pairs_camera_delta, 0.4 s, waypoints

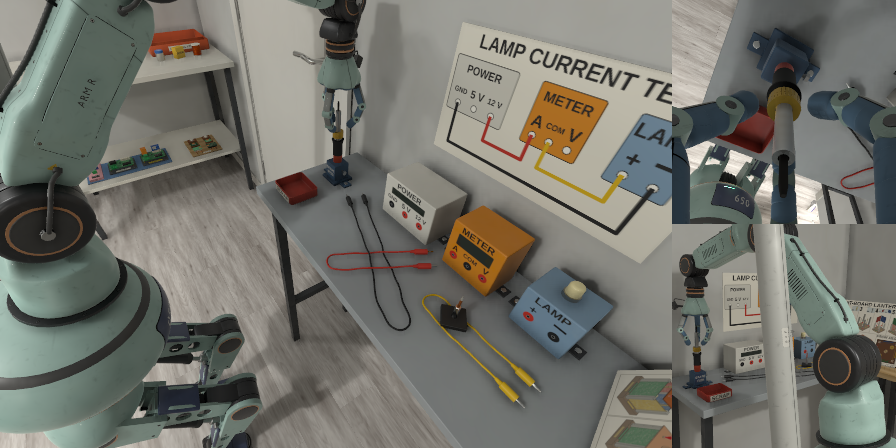R 6 -246 790, -1 73 68, 52 59 -62, 39, tips 0 -28 147, 24 14 146, -24 13 146. Base. Camera 1317, 1 -73 -68

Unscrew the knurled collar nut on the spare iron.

position x=+0 y=+18 z=+16 rotation rx=+0.1 ry=+0.1 rz=-0.1 grip=+1 thumb thumb_x=+0 thumb_y=+0 thumb_z=+0 index index_x=+0 index_y=+0 index_z=+0 middle middle_x=+0 middle_y=+0 middle_z=+0
